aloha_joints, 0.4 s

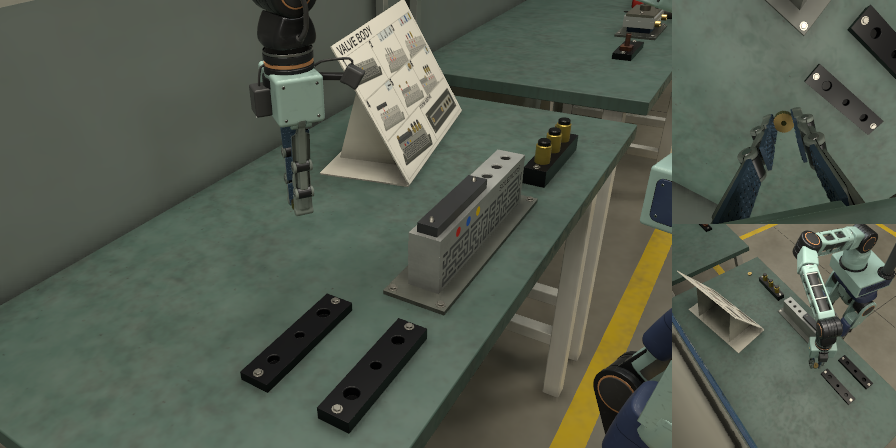R joints -6 73 77 77 109 -81 -167, 466 408 998, 1 0 -100, -92 39 -1, 22. Torso joints 442. Base. Camera -163 883 1410, 65 -56 -51, -67 -74 -5
[-0.108, 1.268, 1.344, 1.349, 1.906, -1.422, -2.910, 0.16, 0.442, 0.000, 0.000, 0.000]

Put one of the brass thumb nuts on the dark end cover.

[-0.108, 1.268, 1.344, 1.348, 1.905, -1.422, -2.911, 0.12, 0.442, -0.061, -0.062, -0.002]
